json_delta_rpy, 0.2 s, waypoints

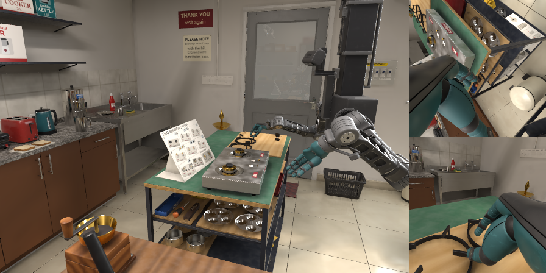R 495 -429 969, 61 2 -79, 43 -85 31, 13, tips 15 27 124, 15 66 125, 7 44 74, -10 40 66. L 346 642 1105, 71 29 -64, -3 92 38, 96, tips 15 12 123, 21 -106 124, 4 -106 125, -13 -107 122. Base. Camera 521 1617 1496, 16 -95 -26, -99 -16 0

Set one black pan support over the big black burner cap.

{"right": {"position": {"x": 17.2, "y": 1.5, "z": -10.8}, "thumb": {"thumb_x": 0.1, "thumb_y": -0.1, "thumb_z": 0.0}, "index": {"index_x": -0.2, "index_y": 0.4, "index_z": 0.0}, "middle": {"middle_x": 0.0, "middle_y": -0.1, "middle_z": 0.0}, "ring": {"ring_x": 0.0, "ring_y": 0.0, "ring_z": 0.1}}, "left": {"position": {"x": 0.1, "y": 0.0, "z": 0.3}}, "base": {"forward": 0.0, "left": 0.1, "turn_left": 0.0}}
